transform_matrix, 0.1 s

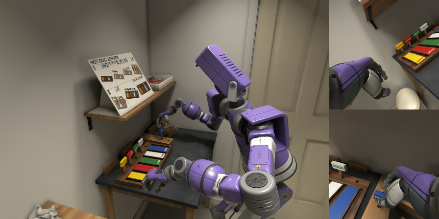R 404 -520 134, 18 29 -94, 86 -51 1, 27, tips 15 26 125, 21 68 126, 4 68 126, -13 68 122. L 505 147 142, 22 -13 -97, -84 48 -26, 25, tips 15 -27 124, 21 -67 125, 4 -67 126, -13 -67 122. Base. Camera 523 907 792, -9 -94 -34, -99 11 -2
right matrix: 0.478 0.859 0.182 0.404 0.809 -0.512 0.288 -0.520 0.341 0.010 -0.940 0.134; gripper: 0.027; thumb: 0.015 0.026 0.125; index: 0.021 0.068 0.126; middle: 0.004 0.068 0.126; ring: -0.013 0.068 0.122
left matrix: -0.502 -0.836 0.221 0.505 -0.865 0.484 -0.134 0.147 0.005 -0.259 -0.966 0.142; gripper: 0.025; thumb: 0.015 -0.027 0.124; index: 0.021 -0.067 0.125; middle: 0.004 -0.067 0.126; ring: -0.013 -0.067 0.122
base: 0.000 0.000 0.000

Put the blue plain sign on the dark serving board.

right matrix: 0.478 0.859 0.182 0.404 0.809 -0.512 0.288 -0.520 0.341 0.009 -0.940 0.129; index: 0.021 0.069 0.126
left index: 0.021 -0.066 0.125; middle: 0.004 -0.066 0.125
